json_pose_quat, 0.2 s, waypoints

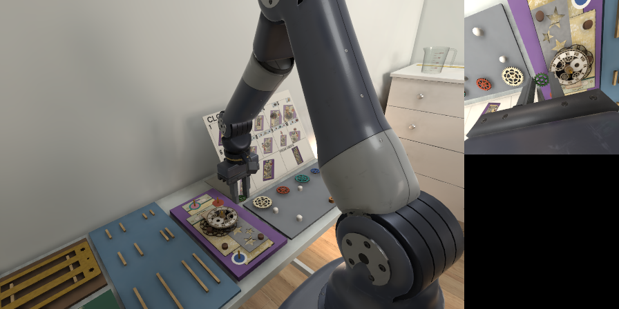R 464 -71 86, 0 -1 -100, -1 100 -1, 29. Base. Camera -15 310 537, 71 -54 -46, -63 -77 -7
{"arm": {"position": [0.464, -0.071, 0.086], "rotation": [0.002, 0.003, -1.000, 0.004], "gripper": 0.029}, "base": [0.000, 0.000, 0.000]}

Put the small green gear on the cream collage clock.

{"arm": {"position": [0.471, -0.025, 0.086], "rotation": [0.001, 0.004, -1.000, 0.001], "gripper": 0.000}}
